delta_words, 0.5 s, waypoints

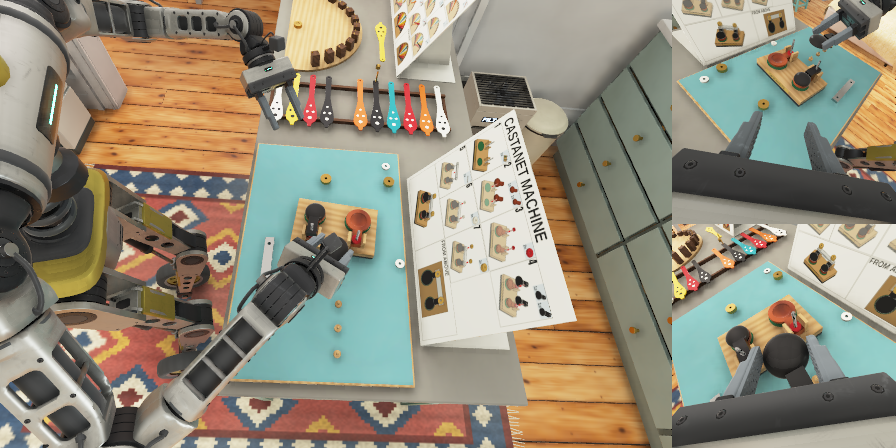R 48 632 285, 42 61 68, 85 0 -53, 56. L -61 595 583, 45 57 -68, -83 0 -55, 54. Base. Camera 745, 7 88 47, 100 -8 0

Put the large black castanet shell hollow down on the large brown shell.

R right 71 up 19 away 64 ccw 4 close 7 L right 0 tipaway 0 B500500500
